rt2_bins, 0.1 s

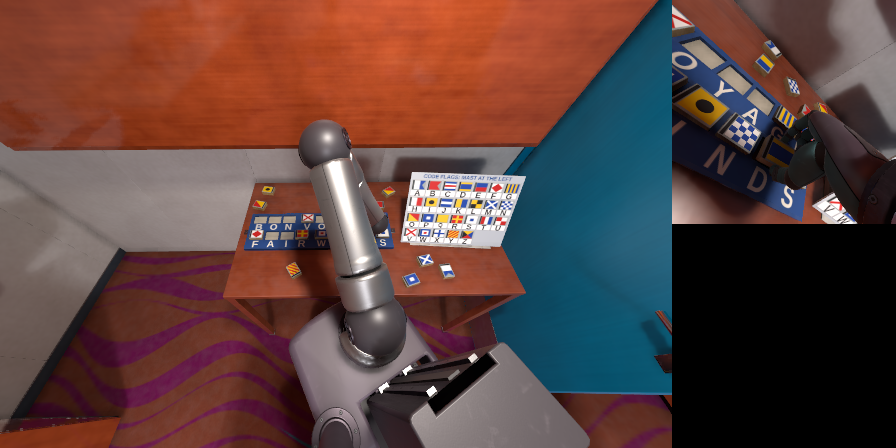R 415 -265 51, -5 -11 -99, 88 -47 0, 24, tips 15 20 124, 16 72 125, 6 45 63, -10 42 56, -22 41 51. Base. Camera 7 117 831, 52 -29 -81, -48 -88 0

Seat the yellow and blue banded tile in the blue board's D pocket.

0 129 128 126 128 127 127 234 128 128 128 128 128 128 128 128 128 128 128 128 128 128 128 128 128 128
